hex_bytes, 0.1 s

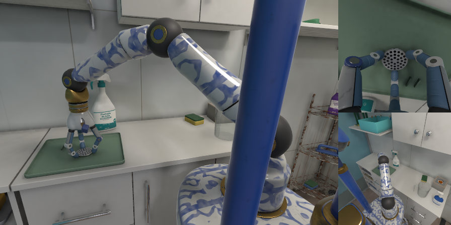R -298 348 596, 0 100 0, -100 0 -5, 51, tips 0 -33 147, 30 17 147, -29 17 147. Base. Camera 368, 1 32 95, 100 -3 0

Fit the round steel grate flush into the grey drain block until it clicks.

800800800800800800C34800800800800800800800800800800800800
